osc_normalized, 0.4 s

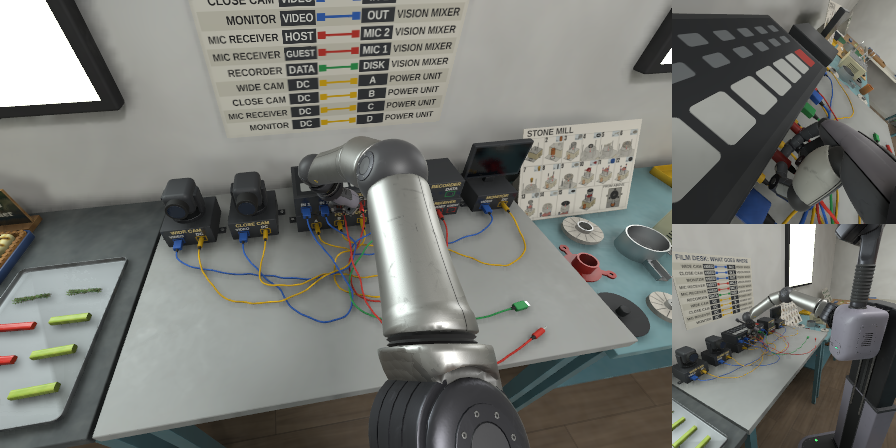R 485 -531 79, 24 -3 -97, -63 -76 -14, 0, tips 12 31 89, 15 49 92, 5 38 52, -8 36 47. Base. Head -49 45. Camera 98 -63 641, 47 -53 -71, -75 -66 0

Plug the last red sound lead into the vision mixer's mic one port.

[-0.111, 0.048, 0.088, -0.009, 0.009, -0.030, 0.81, -0.008, -0.081, 0.020, -0.015, 0.084, 0.023, 0.000, -0.003, 0.007, 0.000, 0.000, 0.000, 0.002, -0.001, 0.002, 0.000, 0.000]
